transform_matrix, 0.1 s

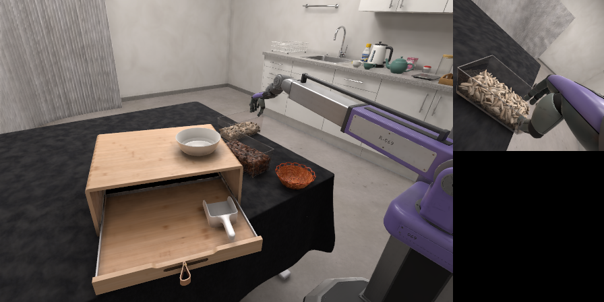R -46 -890 141, 1 -14 -99, 6 -99 14, 36, tips 15 22 122, 21 73 123, 4 73 123, -13 73 120, -27 75 108. Camera 849 60 594, -53 -70 -47, -81 58 4
matrix: 0.998 0.062 0.009 -0.046 0.062 -0.989 -0.137 -0.890 0.000 0.137 -0.991 0.141; gripper: 0.036; thumb: 0.015 0.022 0.122; index: 0.021 0.073 0.123; middle: 0.004 0.073 0.123; ring: -0.013 0.073 0.120; little: -0.027 0.075 0.108

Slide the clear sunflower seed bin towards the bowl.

matrix: 0.998 0.062 0.009 -0.045 0.062 -0.989 -0.137 -0.890 0.000 0.138 -0.990 0.138
